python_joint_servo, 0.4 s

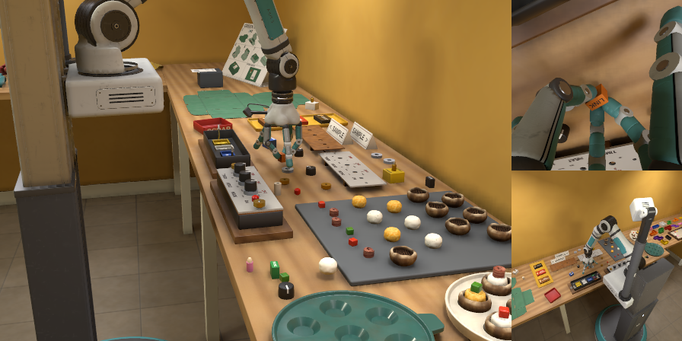R joints -17 45 112 0 24 5, 516 139 36, 0 0 -100, 98 20 0, 13, tips 0 -14 146, 98 -32 142, 8 12 145, -8 12 145, -98 -32 142. Torso joints 772. Base. Camera 33 -1367 528, 25 91 -32, 96 -26 -1
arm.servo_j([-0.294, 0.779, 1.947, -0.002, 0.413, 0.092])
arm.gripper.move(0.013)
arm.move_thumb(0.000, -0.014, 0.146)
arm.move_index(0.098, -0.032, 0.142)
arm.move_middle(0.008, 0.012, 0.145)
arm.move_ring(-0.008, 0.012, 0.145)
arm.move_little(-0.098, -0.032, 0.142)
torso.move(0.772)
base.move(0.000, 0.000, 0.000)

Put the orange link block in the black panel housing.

arm.servo_j([-0.310, 0.782, 1.940, 0.001, 0.416, 0.699])
arm.gripper.move(0.000)
arm.move_thumb(0.000, -0.007, 0.141)
arm.move_index(0.099, -0.032, 0.141)
arm.move_middle(0.005, 0.007, 0.142)
arm.move_ring(-0.005, 0.007, 0.142)
arm.move_little(-0.099, -0.032, 0.141)
